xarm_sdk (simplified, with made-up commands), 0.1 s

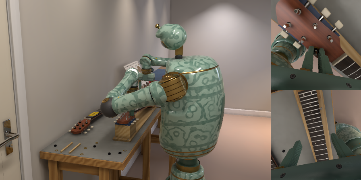R 339 -470 162, 0 0 -100, -100 1 0, 70. L 325 -53 124, 0 1 -100, 49 -87 -1, 12. Base. Camera -90 1447 606, 25 -94 -22, -97 -26 1
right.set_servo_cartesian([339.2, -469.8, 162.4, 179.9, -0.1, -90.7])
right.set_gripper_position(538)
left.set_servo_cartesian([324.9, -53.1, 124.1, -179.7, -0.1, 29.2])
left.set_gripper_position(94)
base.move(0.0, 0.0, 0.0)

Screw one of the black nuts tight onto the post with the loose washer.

right.set_servo_cartesian([339.5, -469.7, 162.3, 179.9, -0.1, -90.7])
left.set_servo_cartesian([325.0, -53.2, 123.7, -179.6, -0.1, 29.1])
left.set_gripper_position(171)
